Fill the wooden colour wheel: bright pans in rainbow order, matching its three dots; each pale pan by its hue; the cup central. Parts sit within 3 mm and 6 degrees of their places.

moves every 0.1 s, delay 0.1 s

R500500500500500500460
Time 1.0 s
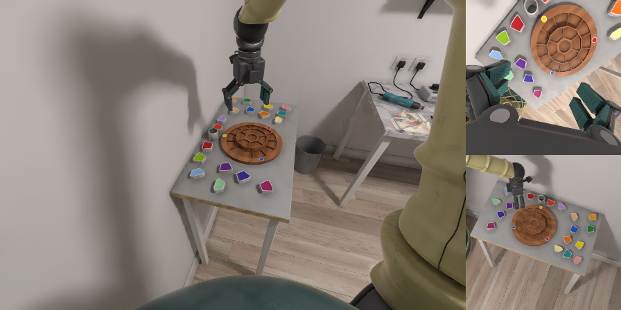C545 R512589399500600500595500532112e546460308

R500503496500499500460
R500509489499497500460
R499517481498494499463
R499524474497492499500
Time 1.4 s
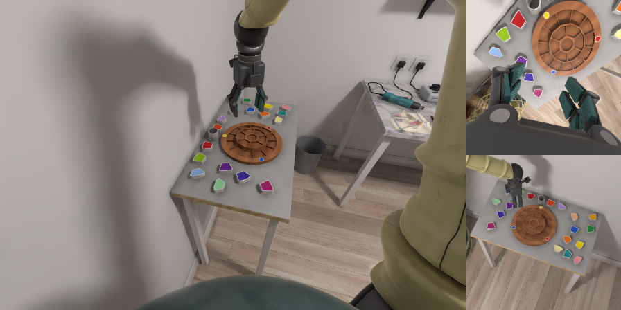C545 R512591396500600499594500535067e546460308

R500530468497491499500
R501534466497490498500
R500537466496489498500
R499539467496489498500
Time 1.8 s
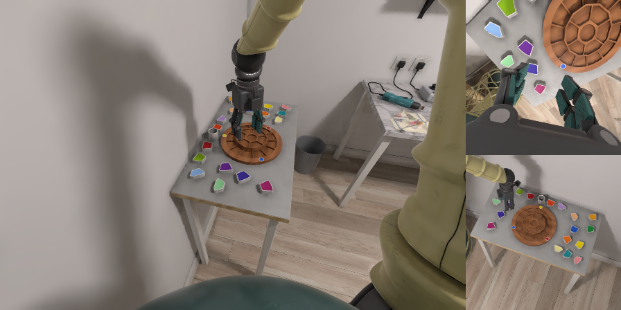C545 R512605383503600495588500548064e545461309

R500541470496489498500
R500542473497489498500
R500541479497490498500
R500537485497491498500
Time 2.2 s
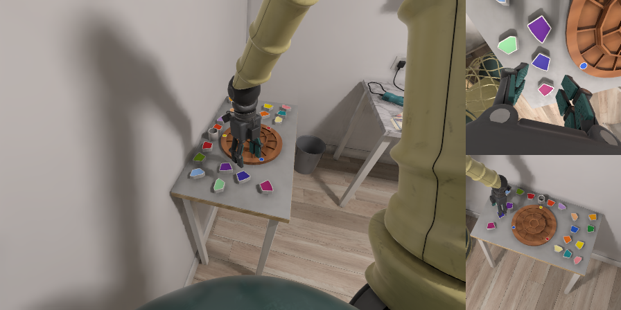C545 R512623370507599491579500562064e541465316

R500529491498493498500
R500522495499495499500
R500514498499497499500
R500508500
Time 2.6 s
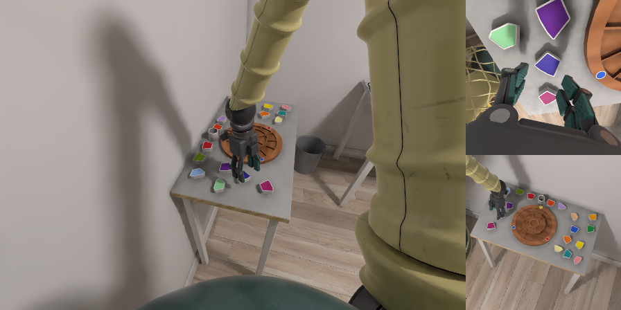C545 R512635367511599489572500569064e535471324

R500504500
hold
hold
hold
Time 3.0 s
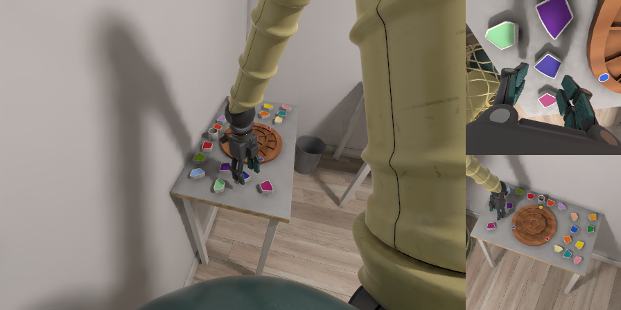C545 R512637367511599488572500569064e533473326

hold
R500506500
R499511500
R499514501
R499513501
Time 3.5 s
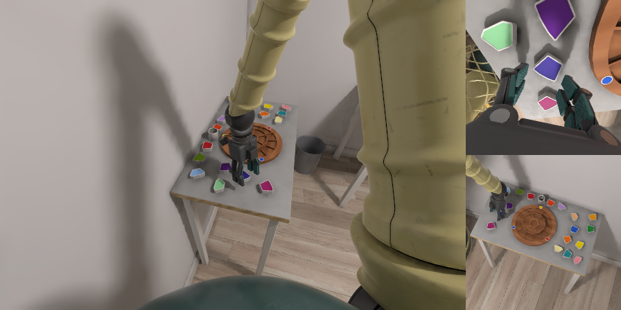C545 R512640367511599488572500569064e532474328

R500509500
R500505499
hold
hold
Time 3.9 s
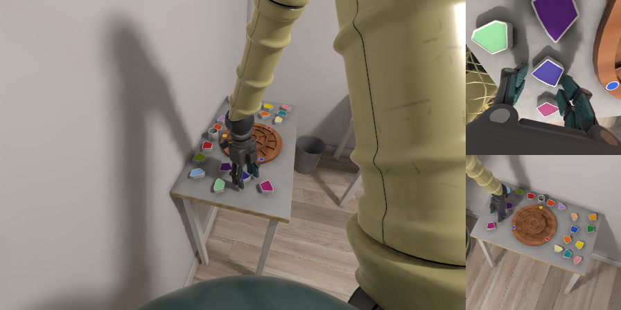C545 R512644367511599488572500569064e530477331

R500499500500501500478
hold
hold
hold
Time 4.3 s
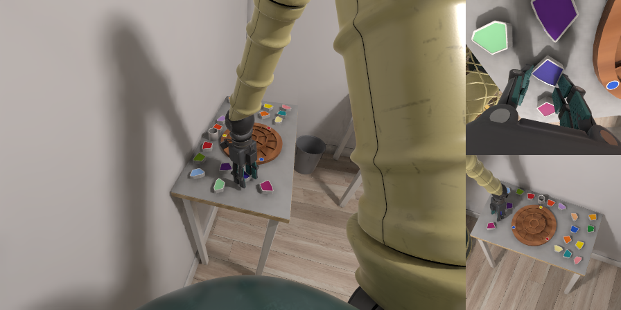C545 R512644367511599488573500569048e530477331

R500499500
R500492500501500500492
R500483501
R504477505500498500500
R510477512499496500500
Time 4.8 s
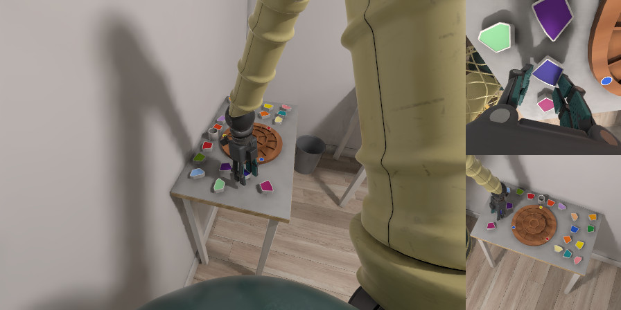C545 R512639367511599489573499569048e532475328

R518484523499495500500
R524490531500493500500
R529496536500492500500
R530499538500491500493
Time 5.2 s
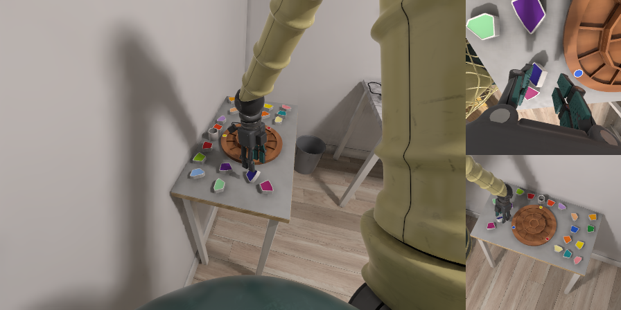C545 R521632378512599489566500575042e542473327

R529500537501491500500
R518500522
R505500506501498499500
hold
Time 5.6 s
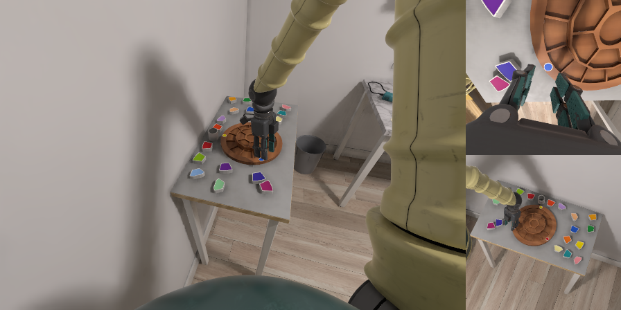C545 R530633390512599491558501581041e552477333

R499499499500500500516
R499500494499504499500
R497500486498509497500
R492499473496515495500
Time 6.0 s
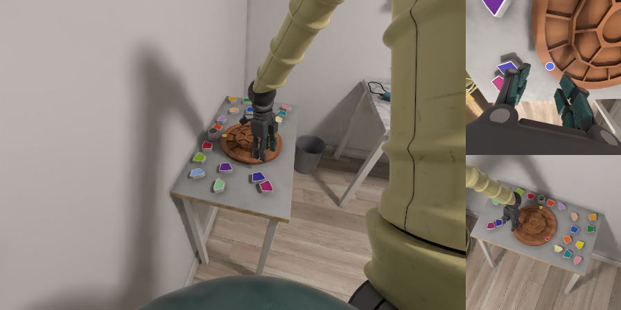C545 R530633388513599489561500579057e550476333

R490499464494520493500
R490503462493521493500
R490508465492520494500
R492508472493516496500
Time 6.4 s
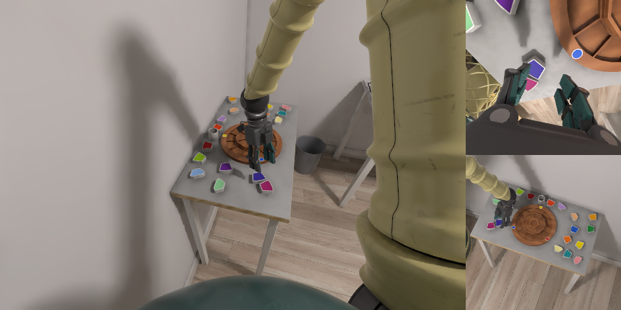C545 R526633374518596477581499559057e539475330

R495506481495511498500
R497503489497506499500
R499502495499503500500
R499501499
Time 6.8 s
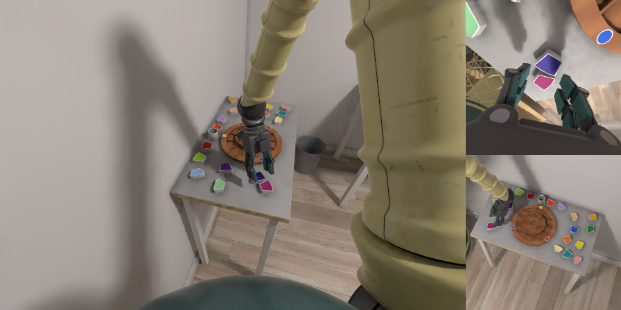C545 R524636367517593469589500546057e535476331

hold
hold
R500506500
R500513501
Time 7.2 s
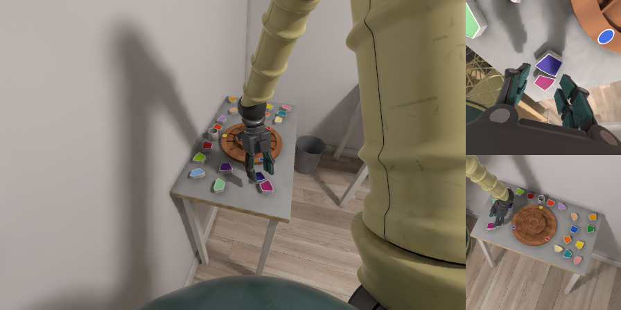C545 R524636367516594469589500546057e535476331

R500516501
R500514501500499500500
R500509500
R500504500500500500484
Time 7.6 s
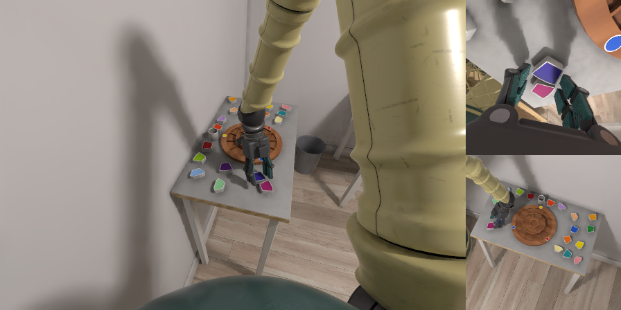C545 R524642367517593468589500547057e534480335

hold
hold
R500500499
R500499499
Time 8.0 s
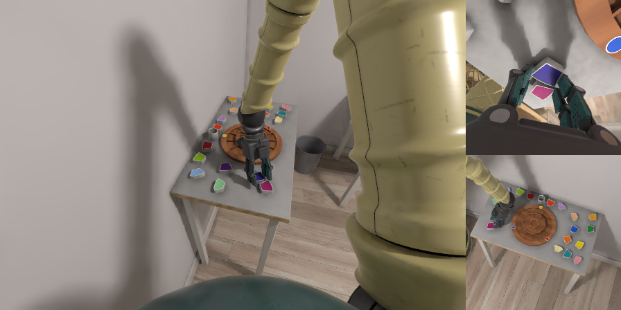C545 R524643367516593468589500546048e534481336

R500492500500500500492
R500483501500499500500
R503477508500496500500
R506476517500492500500
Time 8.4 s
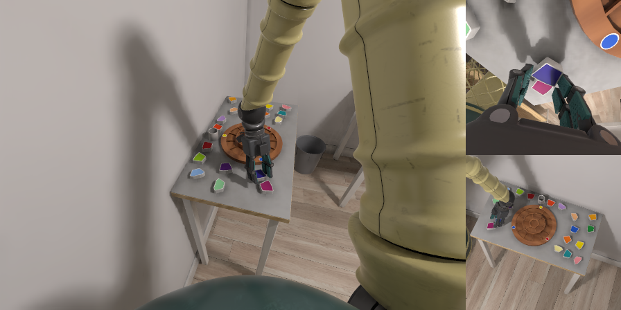C545 R525638367517593469588500548048e534479334

R512482530500487499500
R516490540500483499500
R519496547500479500500
R520499550500477500500
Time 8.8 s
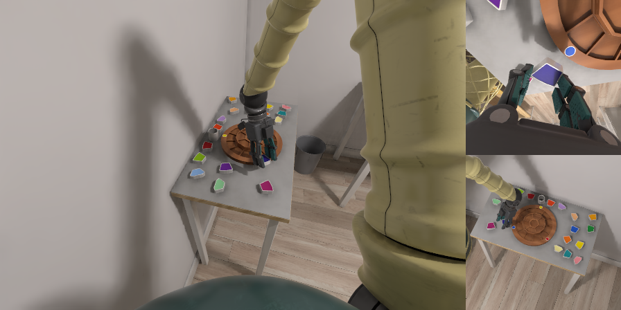C545 R530632382523593473576500565048e538477333

R519501546500479500500
R515503539501482499500
R511503529501487499500
R507503519501491500500
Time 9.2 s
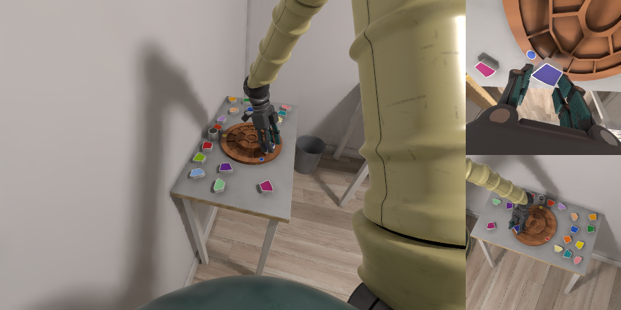C545 R537632400530593480554500584048e543483340

R504503510501495500500
R502502504
R500501501500499500500
hold
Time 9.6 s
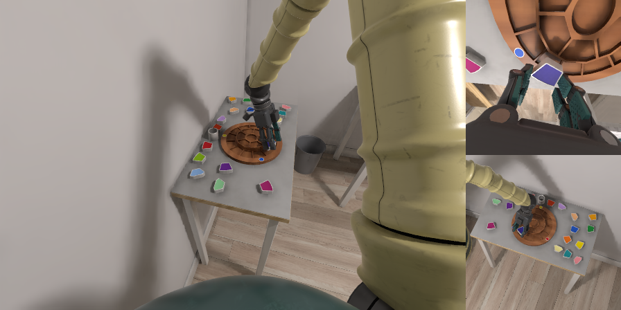C545 R539633405532593483549500587048e544486342

hold
hold
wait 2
R500506501
R500512501500501500500
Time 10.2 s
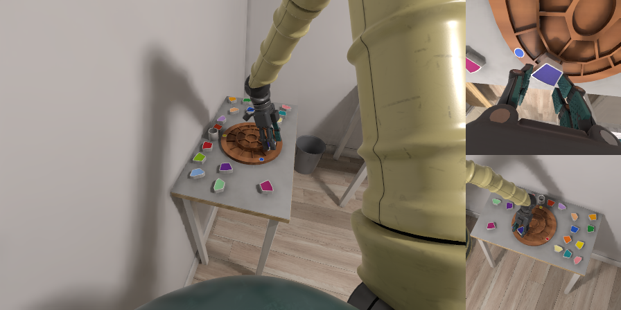C545 R539633404531593483548500587048e544486343

R500513501
R499510501
R499508500
R500508499
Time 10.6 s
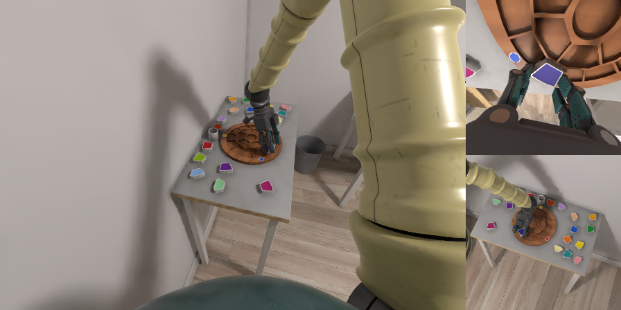C545 R539639405531593482549500587048e543489345

R500506500
R500503500
hold
hold
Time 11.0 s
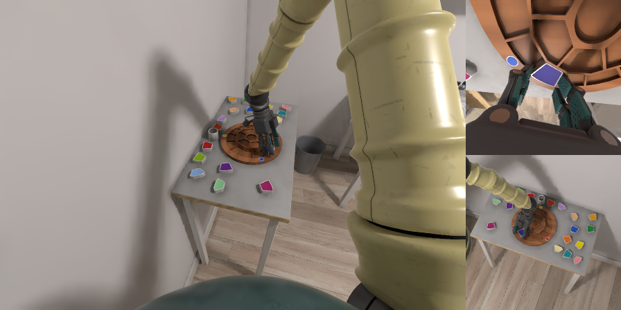C545 R539641405531593482549500587048e542490347

hold
R500501500500500500510
R500501500500500500509
hold
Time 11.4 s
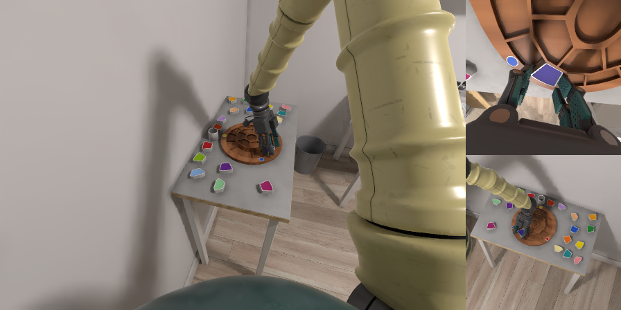C545 R539641405531593482549500587051e542490347

hold
R500494499
R500486499
R499482495500499500500
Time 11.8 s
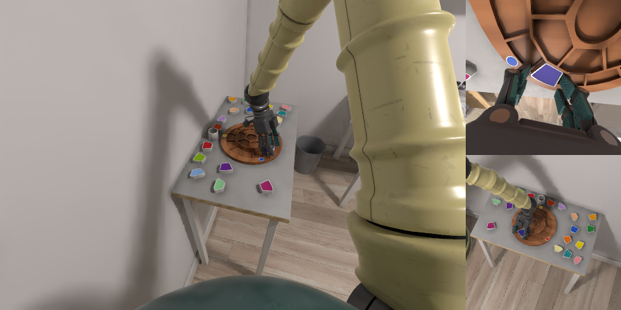C545 R539641405531593482549500587057e542490346

R498485488500496501500e506486487
R497490478501493501506e505483484
R496493467501490502500
R494495458501487503500
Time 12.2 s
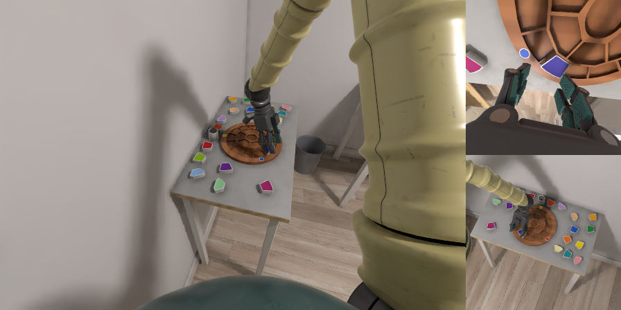C545 R539635400531594485544500590058e544484341

R493498454501486503500
R493501452501485503500
R493503452500485503500
R494503454500486503500
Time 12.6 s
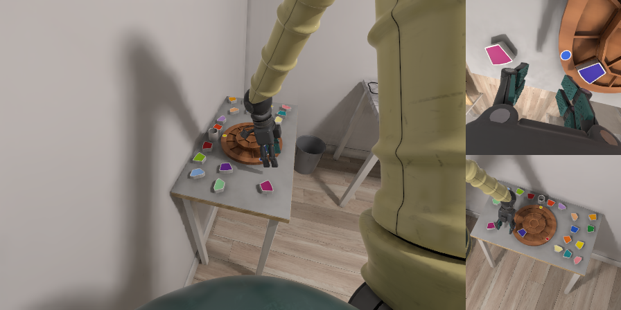C545 R536634381530595493524499597063e543474330

R495504460500488503500
R496504469499491502500
R497504479499494501500
R498503488499496501500
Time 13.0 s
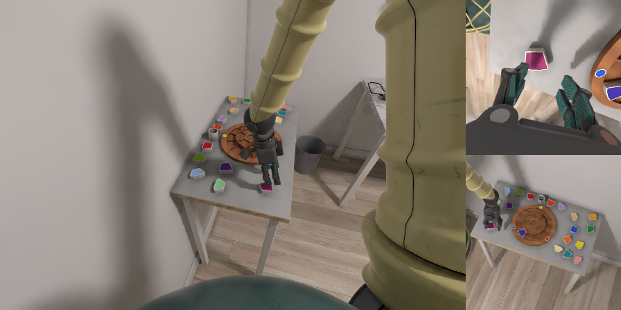C545 R534636364527596499506499600063e539469322

R499502494
hold
R500500499500500500500
hold
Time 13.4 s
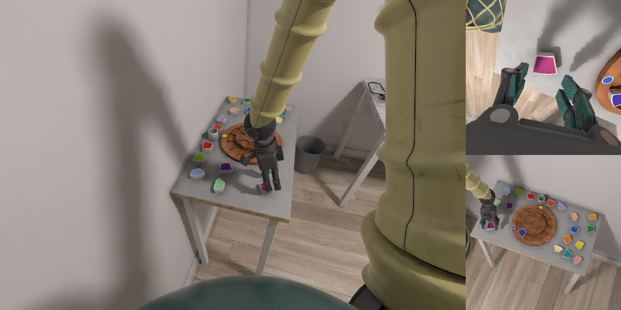C545 R534637360526597499503500600063e538469322

hold
hold
R500507500
R499513500500499500500
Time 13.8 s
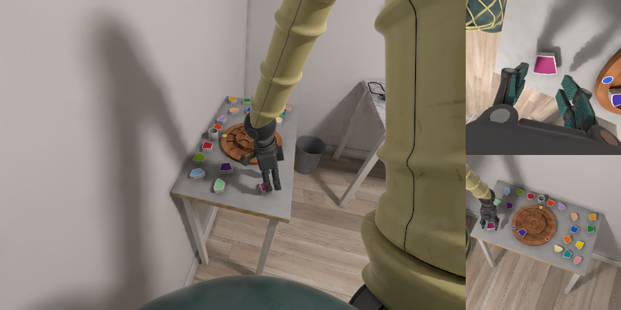C545 R534637360526597499502500600063e538469321

R499515500
R500513500
R500509500
R500504500
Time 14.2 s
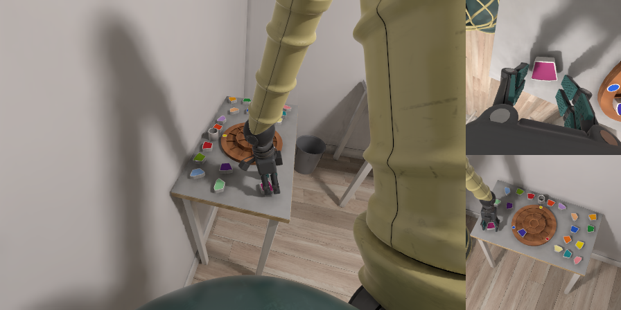C545 R534643360526597499502500600063e534473326

hold
hold
R500500500500500500478
hold
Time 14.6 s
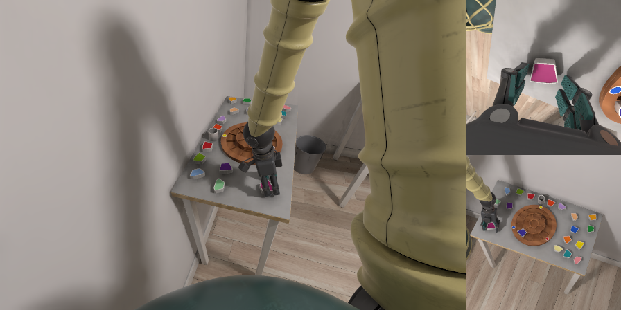C545 R534644360526597500502500600063e532473326

hold
hold
R500499500
R500492500500500500492
R500483501
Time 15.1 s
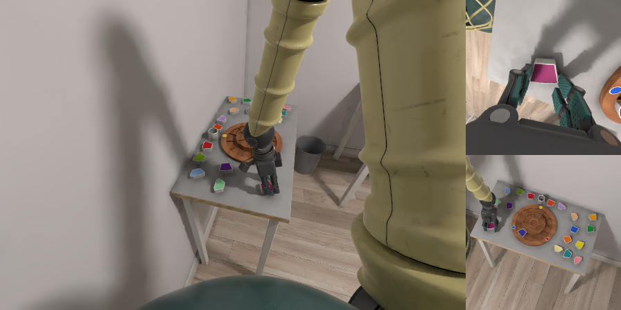C545 R534644360526597499502500600048e533473326

R501477507
R503476517
R505482530
R507490540e527506511
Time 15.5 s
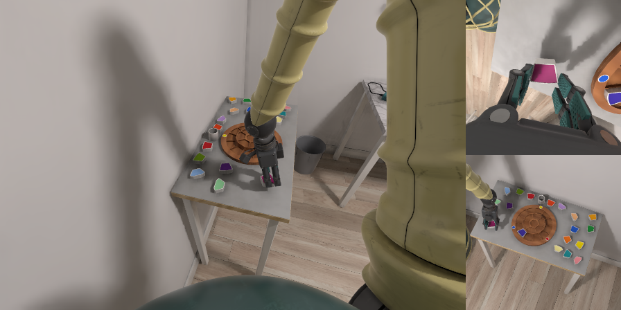C545 R534635364526597500502500600048e541469322

R508496547500499500500e523512518
R509499550e518515521
R509500551e515516522
R509500551501499500500e514518522
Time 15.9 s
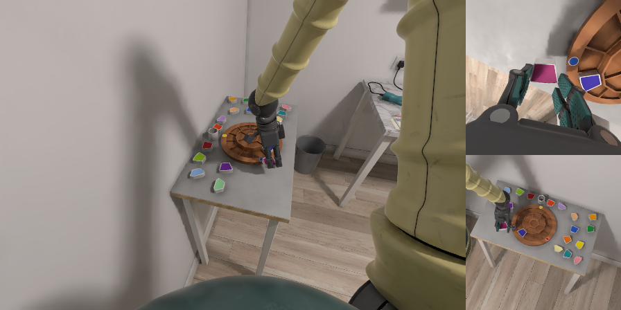C545 R538632383526597499501501600048e552473329

R510500551e513518521
R510500551e512520521
R509500552501499499500e510521521
R509500551
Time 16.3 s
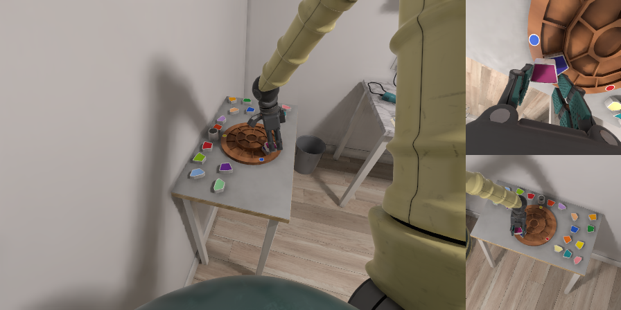C545 R542632405525597499500501600048e559482339

R508501545501499500500
R507502538
R505503528
R503503518
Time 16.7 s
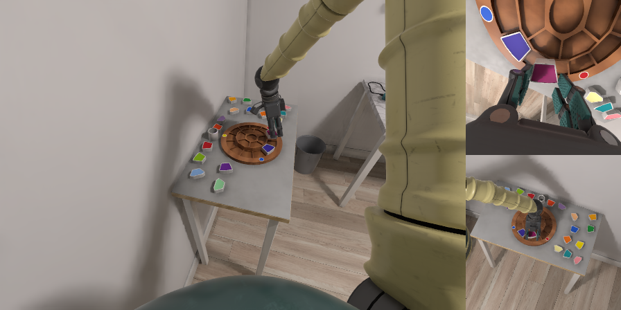C545 R545633425526597499499501600048e562491347

R501502509
R500500504
R499500501
R499501500
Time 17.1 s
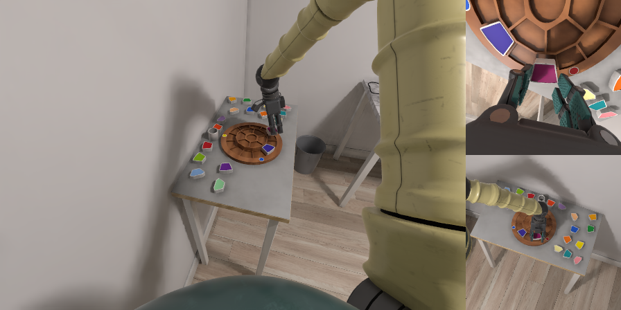C545 R546634430526597500499500600048e563494350

hold
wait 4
R499499499
hold
hold
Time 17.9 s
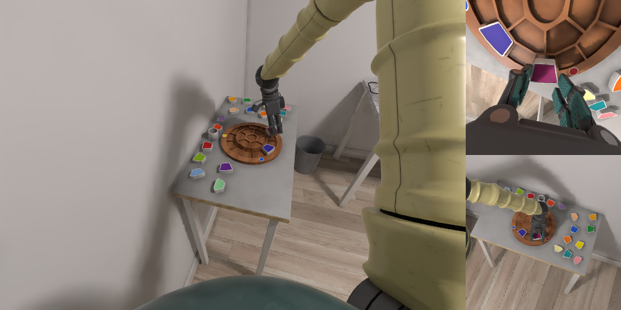C545 R546634430526597500499500600048e562494350

hold
R500504499500499500500
R500509499
R499511499500499500500
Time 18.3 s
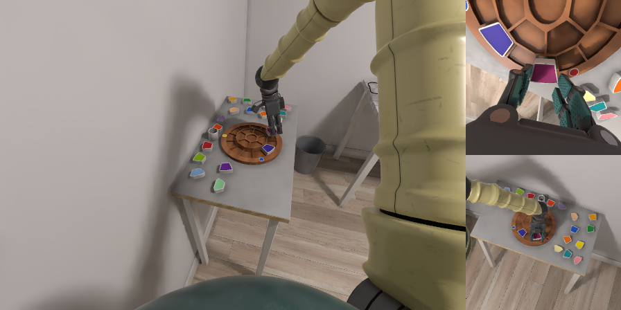C545 R546635430526597500498500600048e562494350

R499510499
R500509499
R500508500
R500506500
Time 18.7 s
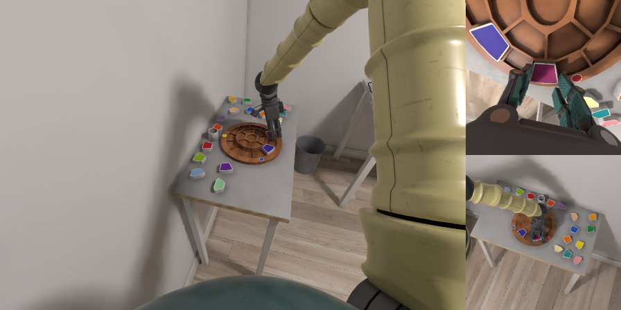C545 R546640430526597500498500600048e561497352

hold
hold
hold
hold
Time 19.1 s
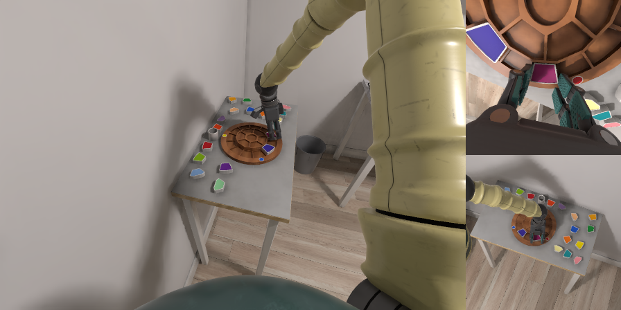C545 R546641430526597501498500600048e561498353

hold
R500500500500500500510
R499500500500500500509
hold
hold
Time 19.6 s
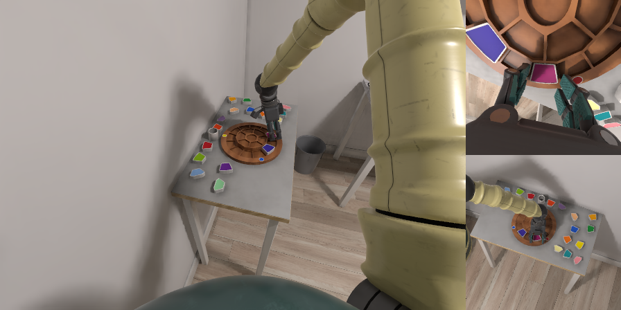C545 R546641430526597500498500600057e561498353

R500495499
R500486499
R496481501
R488480503500501502500
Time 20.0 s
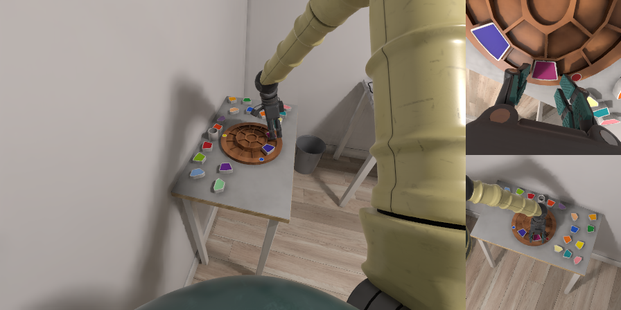C545 R546638430526597500498500600057e561496352

R476485506500501505500
R465490508500501508500
R458494510500502509500e505509506
R453498512500502511500e504512509
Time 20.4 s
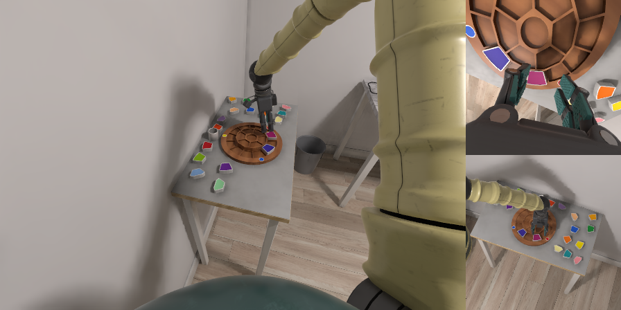C545 R534632433518598500499500600057e562495351

R451500513500502512500e501514511
R449500513501503512500e499515511
R449501512501503511500e498516512
R450501512501502511500e497517512
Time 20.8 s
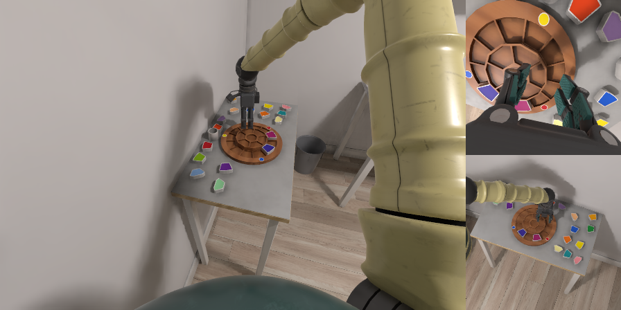C545 R513631438501600500503500600057e562500355

R450501513501502512500e496517512
R449502512501502512500
R452502512501502512500
R458503510501502510500
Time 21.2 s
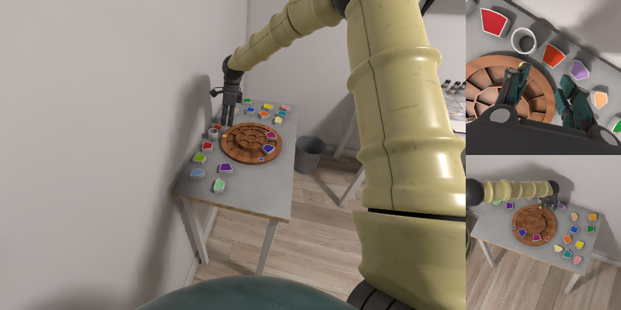C545 R491632443486599501506500600057e559508360

R468503508501502508500
R478502506501501506500
R487502503501501504500
R494501501
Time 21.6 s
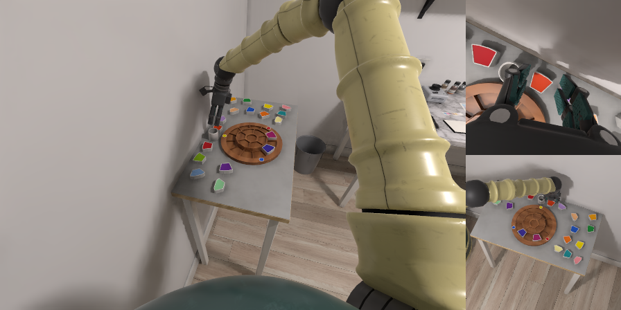C545 R479633446476597502508500600057e556514364

hold
R499500500
hold
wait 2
R500508501
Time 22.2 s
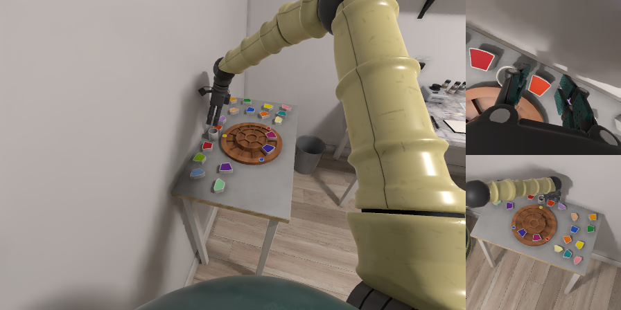C545 R478634446475597502509500600057e556515364

R499517501
R499521501
R500519500
R500511499
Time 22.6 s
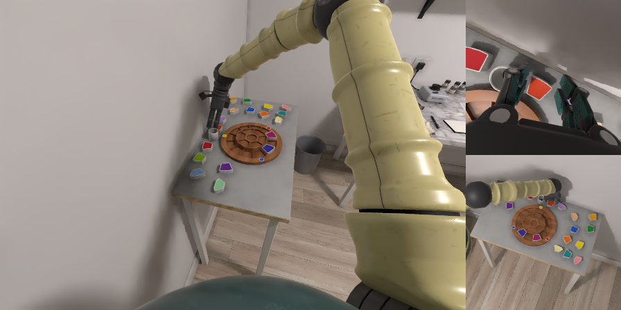C545 R478640446475597502509500600057e555518366

R500505499500499500484
hold
hold
hold
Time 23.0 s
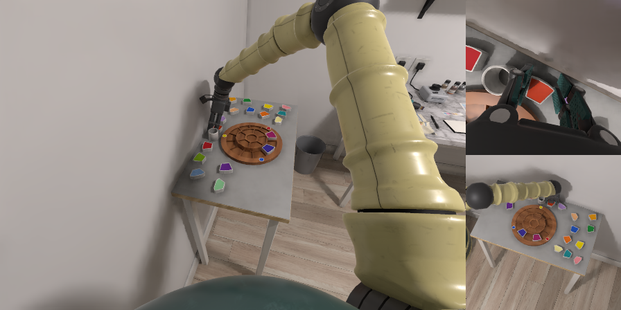C545 R478643447475597502508500600048e554521367

R500499500
R500492500501500500492
R501484500501501500500
R506478500500506500500
R514477500499513500500
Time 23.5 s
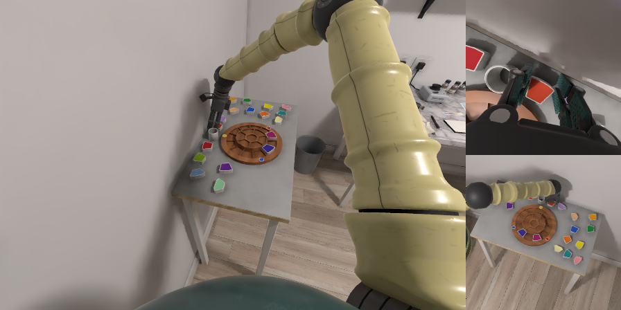C545 R478640447474597503508499600048e555518366

R524482501500521500500
R533489501500528500500
R538495500500533500500
R541498500500535499500
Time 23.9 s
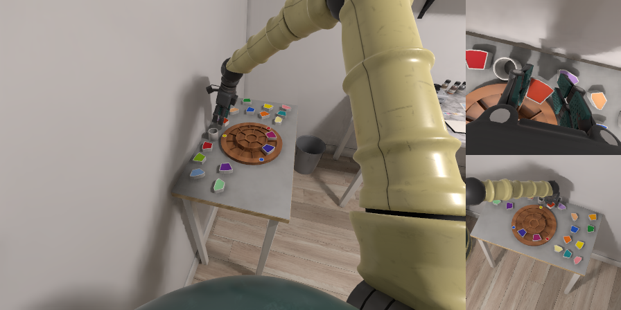C545 R488633447476596510537500593048e557508360

R543499501500536499500
R543499501500537499500
R543499501500537499500
R542499501500536499500
